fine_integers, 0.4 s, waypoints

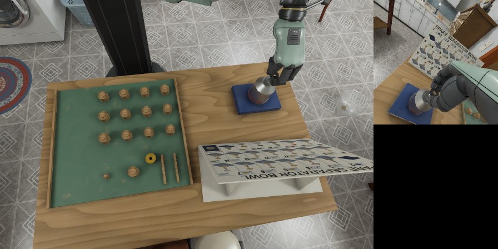R 495 543 179, 0 0 -100, 100 -10 -1, 22, tips 20 35 149, 31 75 149, 8 77 150, -14 52 68. Base. Camera 821 172 707, -34 11 -94, 15 99 6
49505,54326,17875,-23217,-21104,47,2154,1959,3539,14874,3065,7533,14932,845,7673,14996,-1352,5165,6807,0,0,0

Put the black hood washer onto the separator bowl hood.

49656,54307,17260,-23217,-21102,45,607,1973,4268,14682,3008,7263,14893,816,7201,14896,-1350,5165,6734,-1,0,0
